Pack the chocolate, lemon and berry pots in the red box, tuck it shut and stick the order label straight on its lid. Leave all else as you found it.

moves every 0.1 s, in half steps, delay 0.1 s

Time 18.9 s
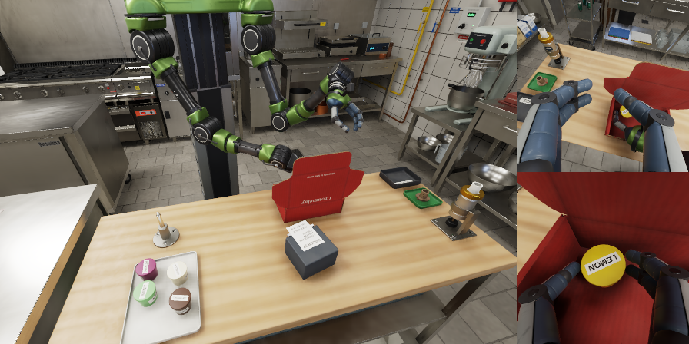C535 R563657420542560432415500447063t500459646i512539647m488539646e447611486 L586590442531558424407500462030t500524646i512477646m488477646e535618528

R484406524
R468396526500502500500
R448396523
R422416507500504500500
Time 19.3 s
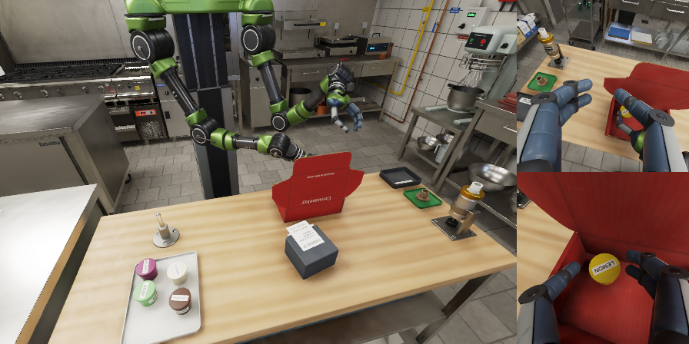C535 R561644423542560433415500447063t500459646i512539647m488539646e444614488 L586590442531558424407500462030t500524646i512477646m488477646e535618528

R397444487500506500500
R379470471502508500500
R372484462502508500500
R370488459502508500500
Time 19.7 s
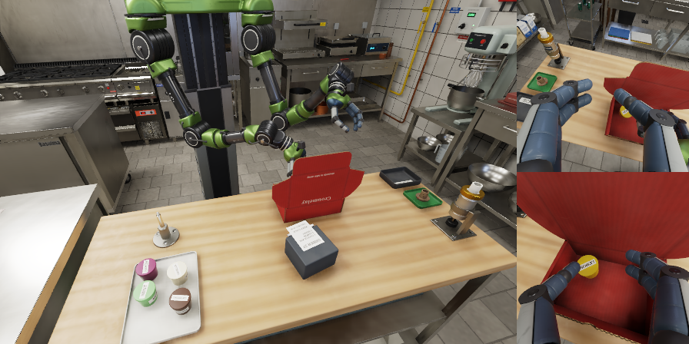C535 R546633423540561432414500449063t500459646i512539647m488539646e433619491 L586590442531558424407500462030t500524646i512477646m488477646e535618528

R371490458502508502500
R373490456502508502500
R373492452502508502500
R374494448502508502500
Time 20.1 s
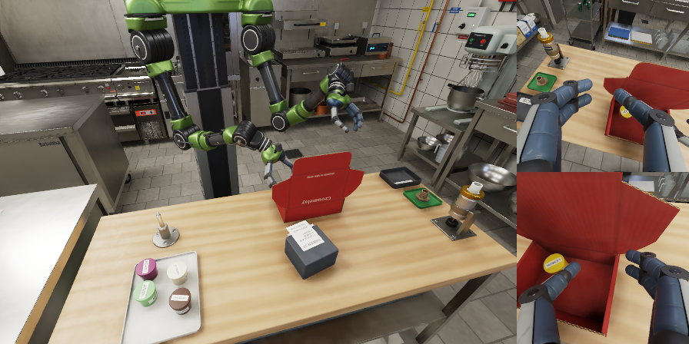C535 R524631416537562431412500453063t500459646i512539647m488539646e421623494 L586590442531558424407500462030t500524646i512477646m488477646e535618528

R374494446502508500500
R377496442502506500500
R379496439502506502500
R380500437504506503500
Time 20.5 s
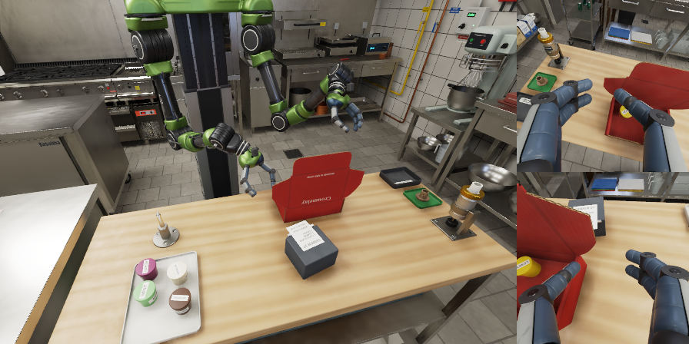C535 R503630407534563430410501456063t500459646i512539647m488539646e412625497 L586590442531558424407500462030t500524646i512477646m488477646e535618528

R382500435504506503500
R382502435504506503500
R382504433502506502500
R382506433502508502500
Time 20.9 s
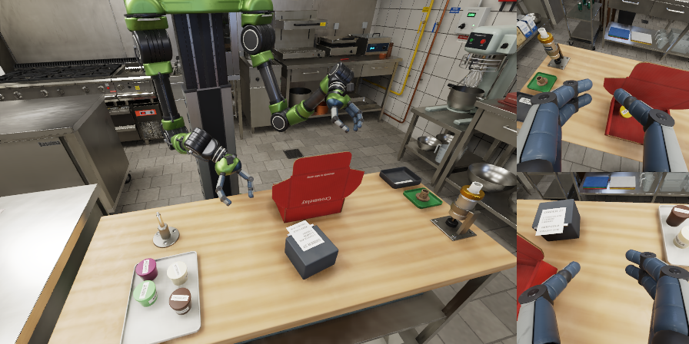C535 R483631396532565431409501459063t500459646i512539647m488539646e409625497 L586590442531558424407500462030t500524646i512477646m488477646e535618528

R383508431
R383510431502506500500
R384510431504506501500
R384514433504508503500
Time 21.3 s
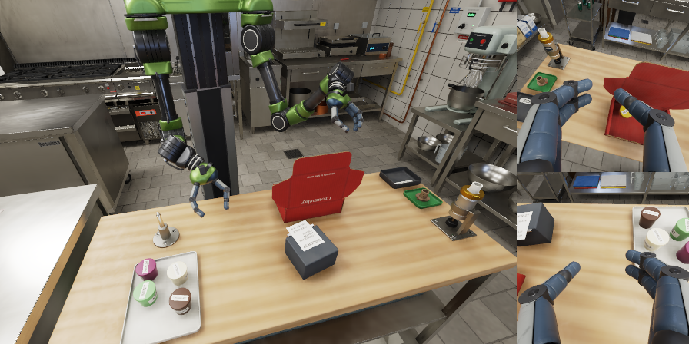C535 R463632384529566431408500462063t500459646i512539647m488539646e407625494 L586590442531558424407500462030t500524646i512477646m488477646e535618528

R384516435
R382520435502506502500
R382524437502506502500
R383526439502508502500
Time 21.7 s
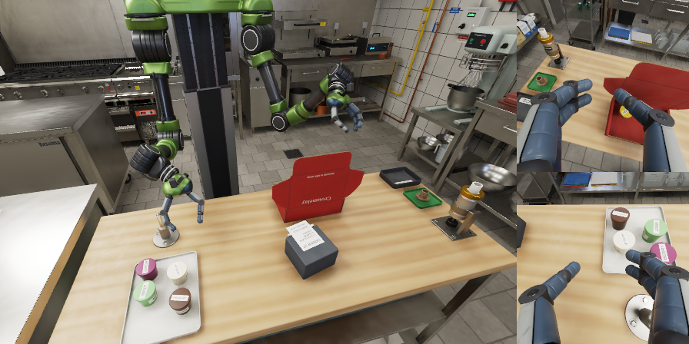C535 R444635373526568431406500465063t500459646i512539647m488539646e404623487 L586590442531558424407500462030t500524646i512477646m488477646e535618528

R383528441500508500500
R390528448500508500500
R405524454
R432518468500506502500
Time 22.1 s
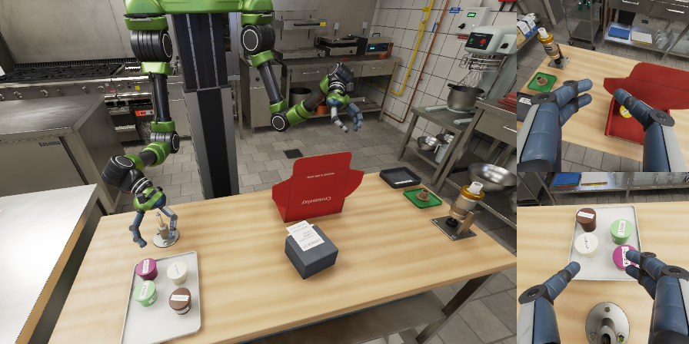C535 R424640363523568430405501469063t500459646i512539647m488539646e400622480 L586590442531558424407500462030t500524646i512477646m488477646e535618528

R462508483
R484502496
hold
R500498502500500500500
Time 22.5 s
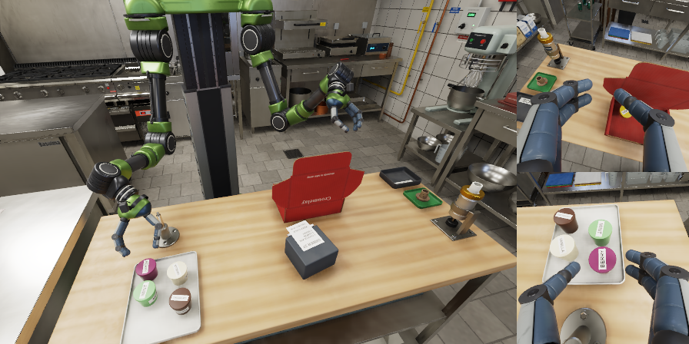C535 R415642359521568430404500471063t500459646i512539647m488539646e398620477 L585590442531558424407500462030t500524646i512477646m488477646e535618528

R500498502
R500502500t500498500i500502500m500502500
R503520492
R506540483i500502500
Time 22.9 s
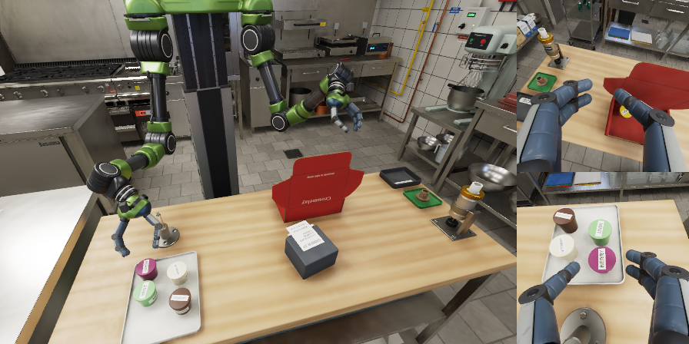C535 R415643358521568430404500471064t500459646i512540647m488540646e398620477 L585590442531558424407500462030t500524646i512477646m488477646e535618528

R509556477
R509560477
R507558481
R506550485
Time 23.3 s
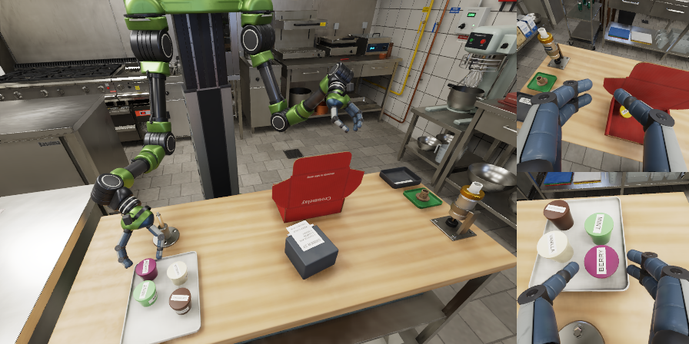C535 R416652355521568430404500471066t500458646i512541647m488541646e398620474 L585590442531558424407500462030t500524646i512477646m488477646e535618528

R503532490
hold
hold
hold
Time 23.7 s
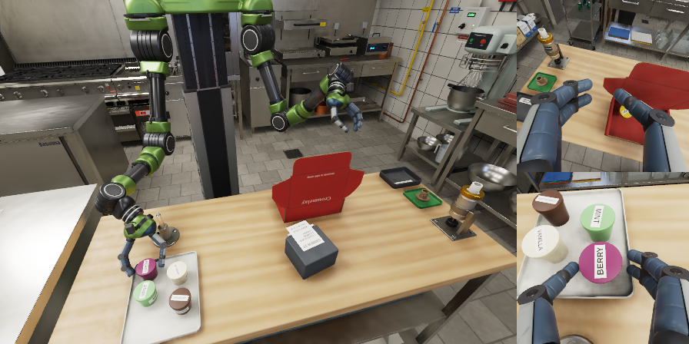C535 R417657353521568430404500471066t500458646i512541647m488541646e398619473 L585590442531558424407500462030t500524646i512477646m488477646e535618528

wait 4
R499498504
hold
hold
R500500502
hold
hold
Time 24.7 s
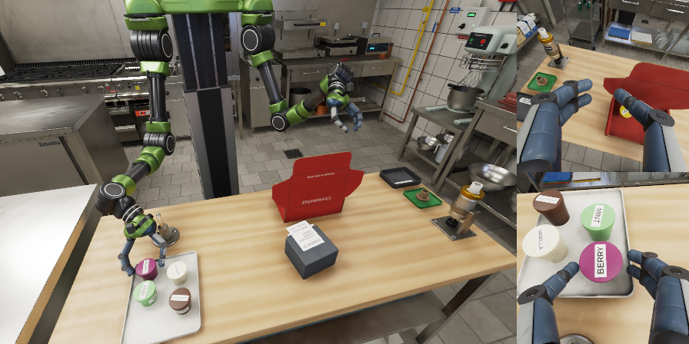C535 R417657353521568430404500471066t500458646i512541647m488541646e398619473 L585590442531558424407500462030t500524646i512477646m488477646e535618528

Rt500505500i500495500m500495500
hold
Rt500505500i500495500m500495500
Rt500505500i500495500m500495500
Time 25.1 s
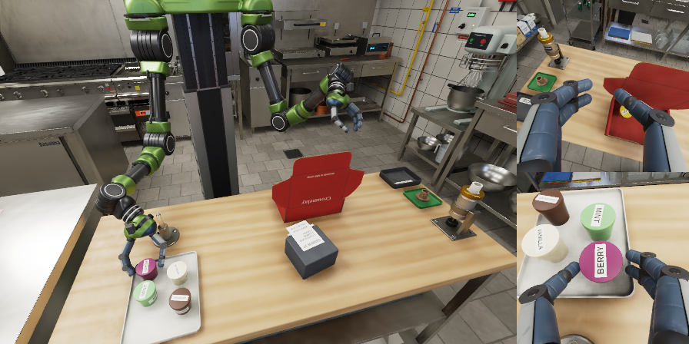C535 R417658353521568430404500471060t500461646i512538647m488538646e398619473 L585590442531558424407500462030t500524646i512477646m488477646e535618528

Rt500505500i500495500m500495500
Rt500505500i500495500m500495500
R500498502t500506500i500495500m500495500
Rt500500499i500499500m500495500
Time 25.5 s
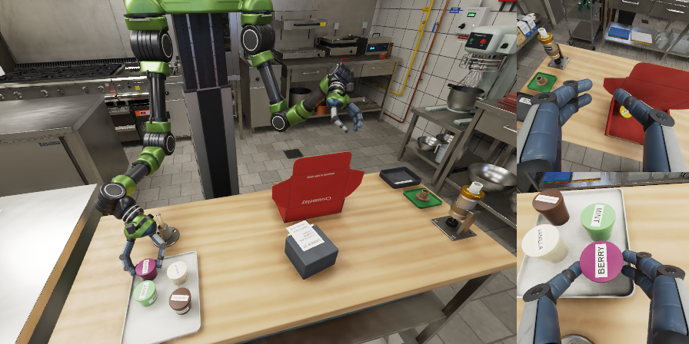C535 R417658353521568430404500471050t500466646i512533647m488532646e398619473 L585590442531558424407500462030t500524646i512477646m488477646e535618528

Rm500495500
Ri500500499m500495500
Rt500505500i500498500m500499500
Rt500509499i500495499m500499499
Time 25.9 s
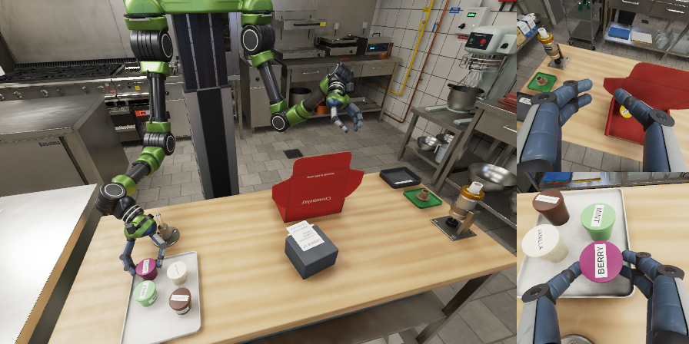C535 R417658353521568430404500471049t500465645i512533647m488528647e398619473 L585590442531558424407500462030t500524646i512477646m488477646e535618528

R500484502m500498499
R500460502i500494499m500496499
R500432502m500495499
R500412502i500493499
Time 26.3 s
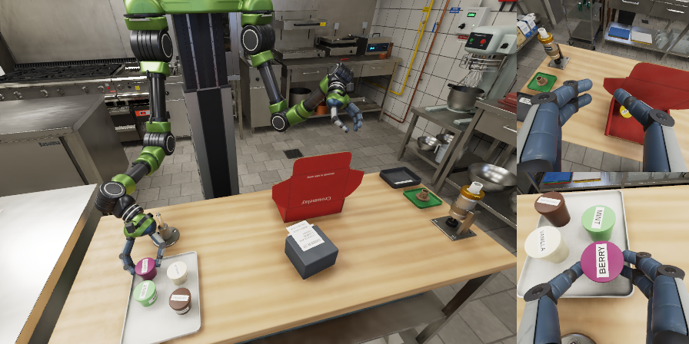C535 R417655353521568430404500471046t500468645i512533647m488529646e398619473 L585590442531558424407500462030t500524646i512477646m488477646e535618528

R516410512500502500500
R542424532498504500500
R571446552498506500500
R591468567498508500500
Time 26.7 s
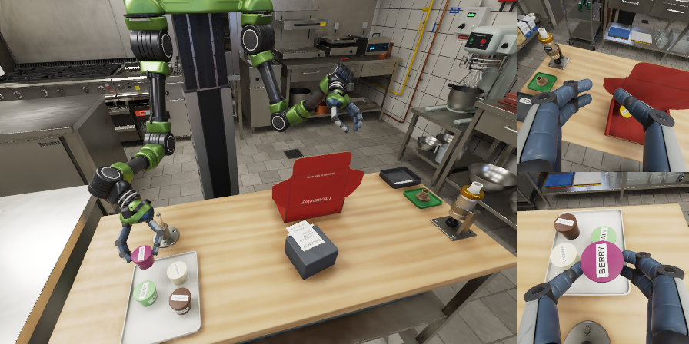C535 R420642354521568430404500472046t500468645i512533647m488529646e399619473 L585590442531558424407500462030t500524646i512477646m488477646e535618528

R603480575496508499500
R608488578496508499500
R608492580496508499500
R608492578496508497500
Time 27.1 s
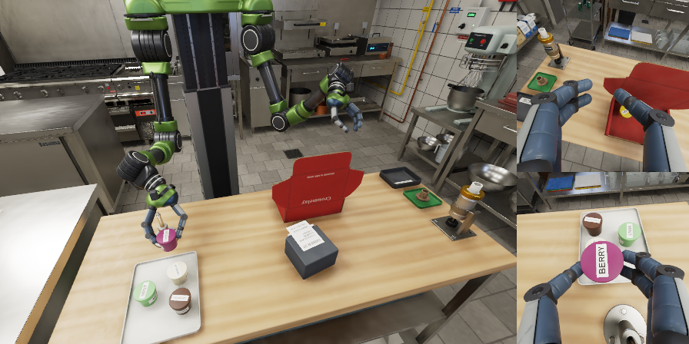C535 R436637366517567428403499476046t500468645i512533647m488529646e404623485 L586590442531558424407500462030t500524646i512477646m488477646e535618528

R608492578498510498500
R608492578496510497500
R608492578496508499500
R608494578496508499500
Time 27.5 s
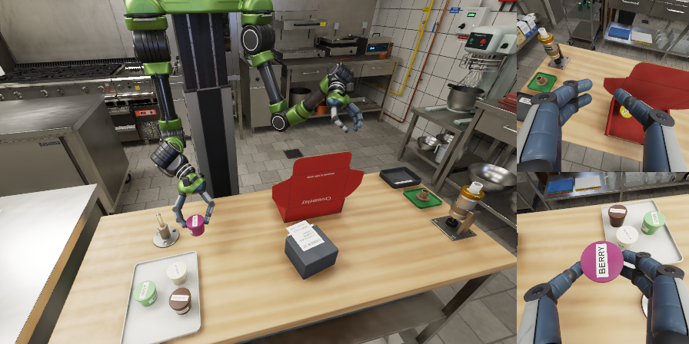C535 R455636378513566426402499482046t500468645i512533647m488529646e406625496 L586590442531558424407500462030t500524646i512477646m488477646e535618528

R608492578498508500500
R608492576498508498500
R608494576496508497500
R611494574496508497500
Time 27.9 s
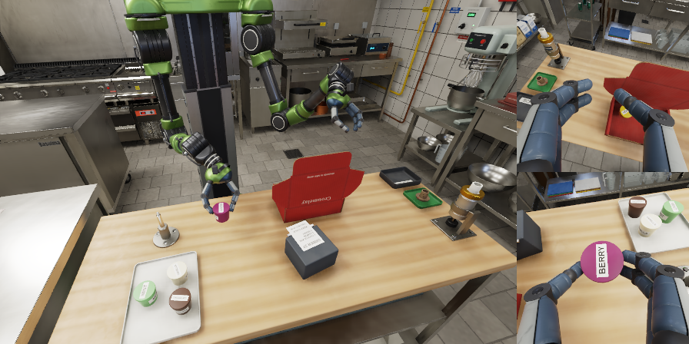C535 R474635391509565424401499488046t500468645i512533647m488529646e407625501 L586590442531558424407500462030t500524646i512477646m488477646e535618528

R611496572496508499500
R613494571496508499500
R614496567496508499500
R616496563498510498500
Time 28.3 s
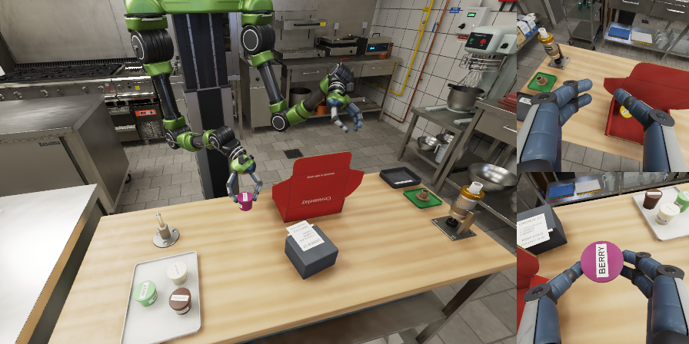C535 R493635403505563422400499493046t500468645i512533647m488529646e411625500 L586590442531558424407500462030t500524646i512477646m488477646e535618528

R619498555498510498500
R622498550498510498500
R626502540496508499500
R626504534496508499500
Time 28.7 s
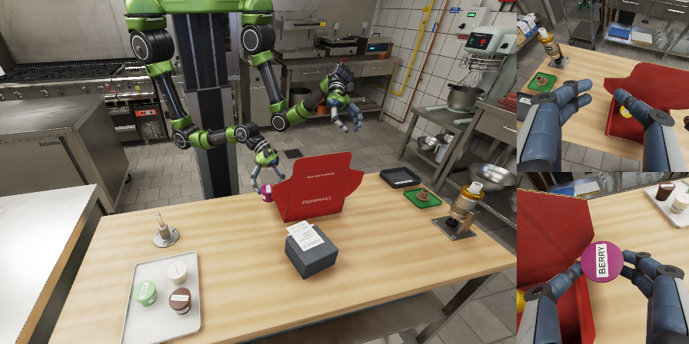C535 R513635412500562421400499499046t500468645i512533647m488529646e422623497 L586590442531558424407500462030t500524646i512477646m488477646e535618528

R617508527498508500500
R602508520498508498500
R573506512
R539504508
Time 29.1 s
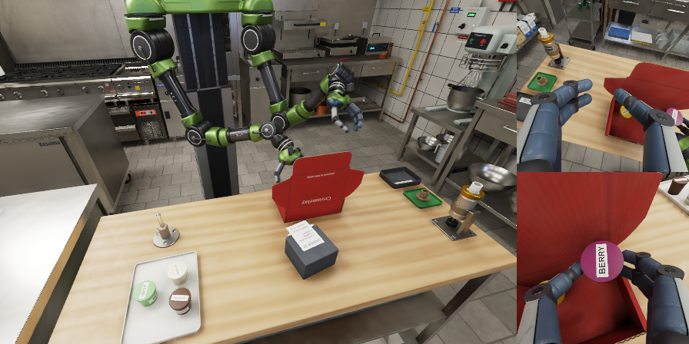C535 R534636417496560420400499504046t500468645i512533647m488529646e439617493 L586590442531558424407500462030t500524646i512477646m488477646e535618528

hold
hold
hold
hold
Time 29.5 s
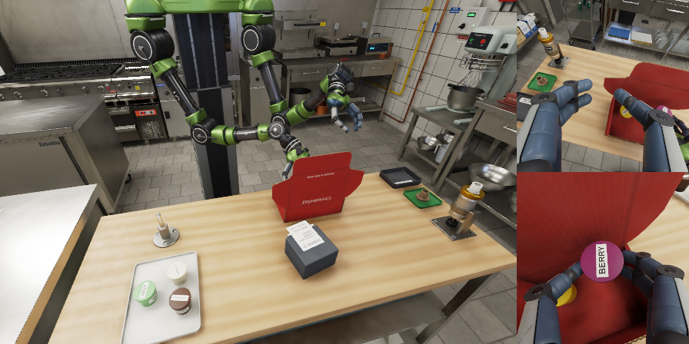C535 R539637417496560420400500505046t500468645i512533647m488529646e443615493 L586590442531558424407500462030t500524646i512477646m488477646e535618528

hold
hold
R496498499
hold
hold
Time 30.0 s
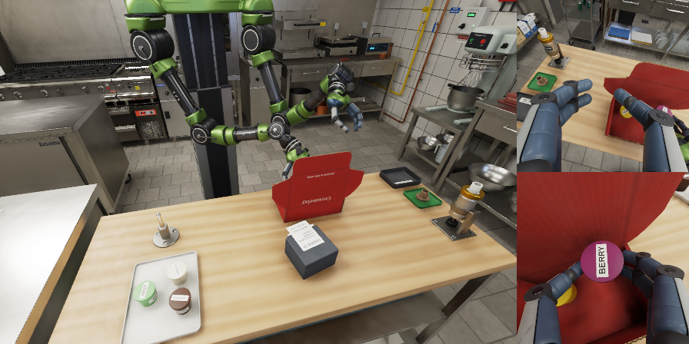C535 R539637417496560420400500505046t500468645i512533647m488529646e443615493 L586590442531558424407500462030t500524646i512477646m488477646e535618528

hold
R496518497508500499500
R497540493514500500500
R495560491518500501500
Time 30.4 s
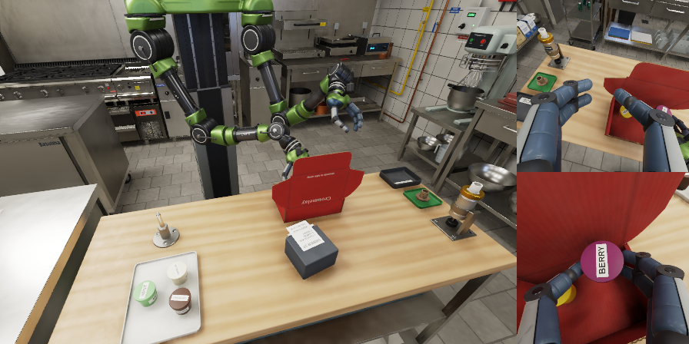C535 R539638417496562422400500505046t500468645i512533647m488529646e443615493 L586590442531558424407500462030t500524646i512477646m488477646e535618528

R497568492514500500500
R497568495510500499500
R498566500
R498554502
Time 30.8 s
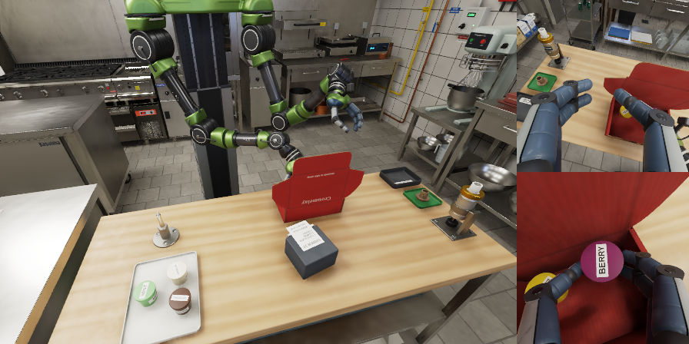C535 R539650416496568427400500505046t500468645i512533647m488529646e443615491 L586590442531558424407500462030t500524646i512477646m488477646e535618528

R498542502
R498524502
hold
hold
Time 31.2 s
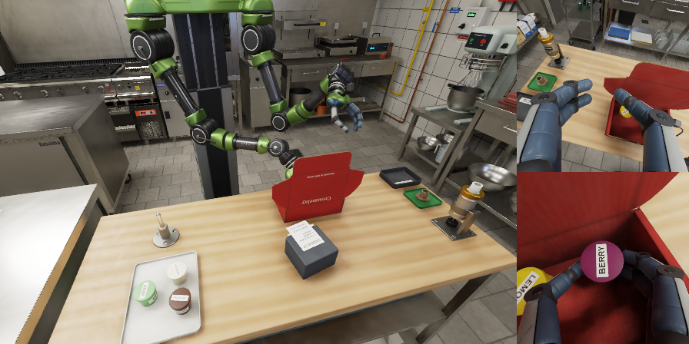C535 R539657416496568427400500505046t500468645i512533647m488529646e443615491 L586590442531558424407500462030t500524646i512477646m488477646e535618528

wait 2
Rt500503500i500497500m500498500
Rt500499500i500499500m500499500
Rt500498500i500502500m500502500
Rt500497500i500503500m500503500
Rt500497500i500504500m500504500
Rt500494500i500506500m500509500
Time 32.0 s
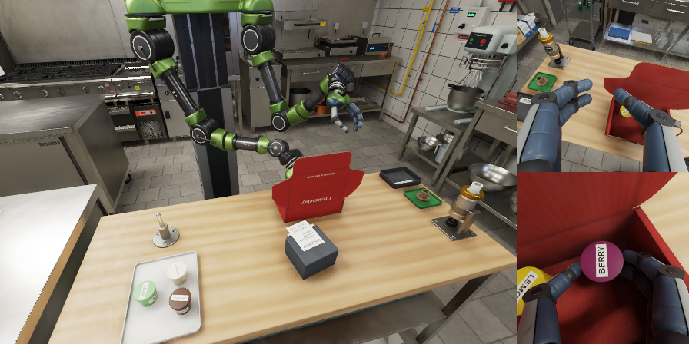C535 R539657416496568427400500505050t500465645i512535647m488530646e443615491 L586590442531558424407500462030t500524646i512477646m488477646e535618528

Ri500504500
hold
hold
Ri500503500
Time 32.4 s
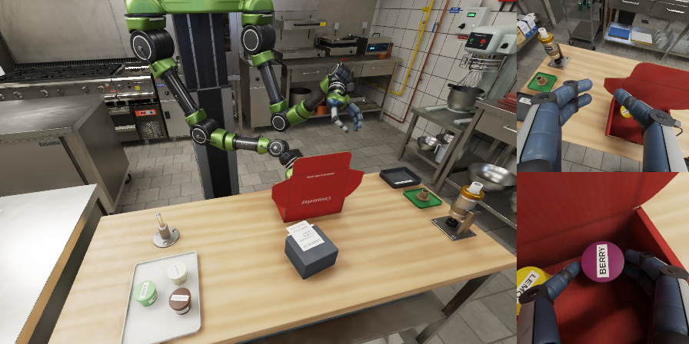C535 R539657416496568427400500505062t500460645i512538647m488539646e443615491 L586590442531558424407500462030t500524646i512477646m488477646e535618528

R496484501
R497460506
R498428514
R500402526
R484396526500498500500i500500499
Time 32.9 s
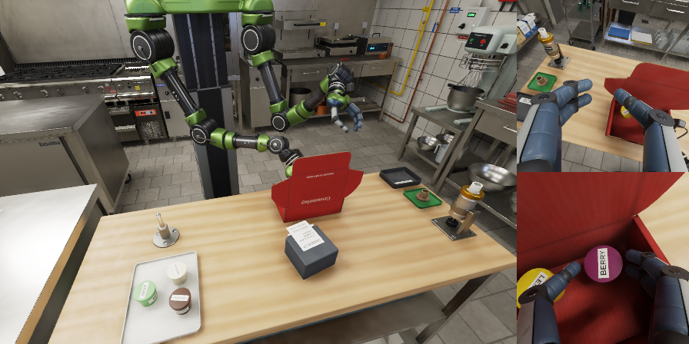C535 R539652416496568427400500505063t500460645i512540647m488539646e443615491 L586590442531558424407500462030t500524646i512477646m488477646e535618528

R455410518502496500500i500499500
R421442499504492501500
R394476477506490501500
R379502459506490501500
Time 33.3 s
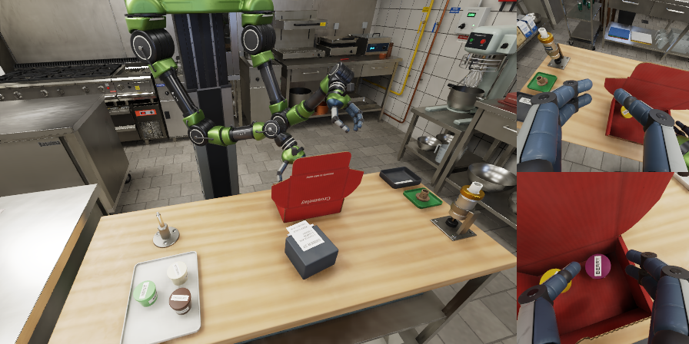C535 R533637420498569428400500503063t500460645i512540647m488539646e439617493 L586590443531558424407500462030t500524646i512477646m488477646e535618528

R374514450506490501500
R375516442506490501500
R378516436506490501500
R383514429506490501500
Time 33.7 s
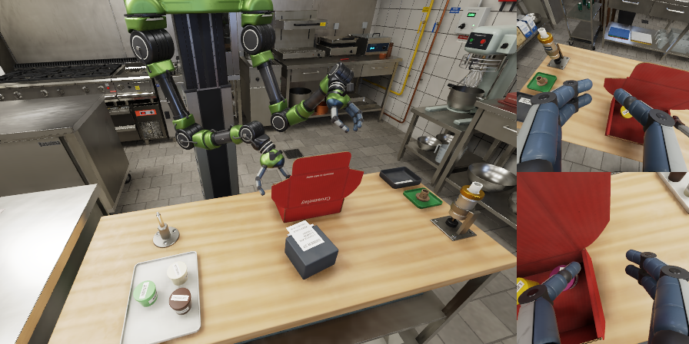C535 R513638412502572431400499496063t500460645i512540647m488539646e424622494 L586590442531558424407500462030t500524646i512477646m488477646e535618528

R390512420506492501500
R397508411506492501500
R403504403506494501500
R407502398506494501500
